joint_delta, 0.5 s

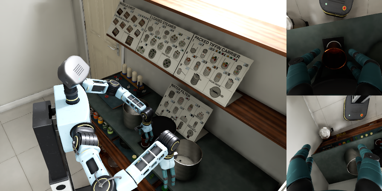R joints 153 86 -134 108 -80 107 112, 389 -427 388, 0 0 -100, 0 100 0, 112, tips 19 -66 131, 19 66 131, -19 66 131, -19 -66 131. L joints 66 17 -90 74 -111 78 159, 493 47 88, 0 0 -100, -17 99 0, 67, tips 19 42 131, 19 -41 131, -19 -42 131, -19 42 131. Torso joints 843. Base. Camera 56 -949 1317, 29 73 -62, 94 -34 5

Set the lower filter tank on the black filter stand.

R500499500501500500501500 L556642553695556573506501t500500500i500500500m500499500r500500500 B500500500
